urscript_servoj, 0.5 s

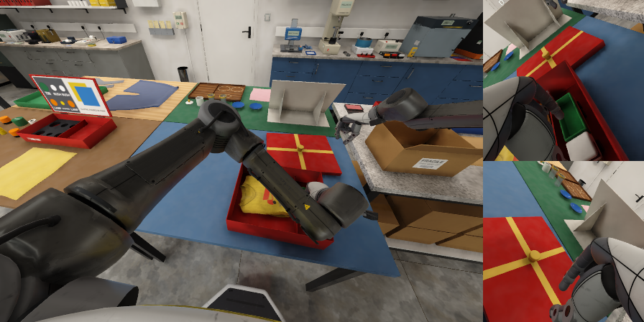R joints 97 64 -130 71 -16 27 124, 758 -344 182, -1 -1 -100, 83 56 -1, 11, tips 15 31 134, 17 71 135, 7 47 81, -11 44 71. L joints 90 4 -97 110 48 -92 131, 457 -203 94, -1 -1 -100, -100 -1 1, 44, tips 12 -9 134, 16 -92 136, 7 -47 80, -11 -44 71. Torso joints 746. Base. Head 9 46. Camera 136 9 626, 69 11 -72, 15 -99 0
servoj([1.6931, 1.1112, -2.2660, 1.2332, -0.2742, 0.4702, 2.1687]) # right
rq_move(227) # right
set_thumb([0.015, 0.031, 0.134]) # right
set_index([0.017, 0.071, 0.135]) # right
set_middle([0.007, 0.047, 0.081]) # right
set_ring([-0.011, 0.044, 0.071]) # right
servoj([1.5679, 0.0780, -1.6998, 1.9251, 0.8392, -1.6078, 2.2904]) # left
rq_move(148) # left
set_thumb([0.012, -0.009, 0.134]) # left
set_index([0.016, -0.092, 0.136]) # left
set_middle([0.007, -0.047, 0.080]) # left
set_ring([-0.011, -0.044, 0.071]) # left
set_torso([0.746])
set_base([0.000, 0.000, 0.0000])
set_head([0.1492, 0.7993])

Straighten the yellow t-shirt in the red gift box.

servoj([1.6907, 1.1113, -2.2625, 1.2319, -0.2786, 0.4708, 2.1715]) # right
rq_move(226) # right
set_index([0.016, 0.071, 0.135]) # right
set_ring([-0.011, 0.044, 0.072]) # right
servoj([1.6457, 0.2592, -1.6201, 2.1151, 0.8871, -1.5780, 2.1742]) # left
rq_move(147) # left
set_index([0.016, -0.091, 0.136]) # left
set_ring([-0.011, -0.044, 0.070]) # left
set_base([0.000, 0.000, 0.0002])
set_head([0.1478, 0.7993])
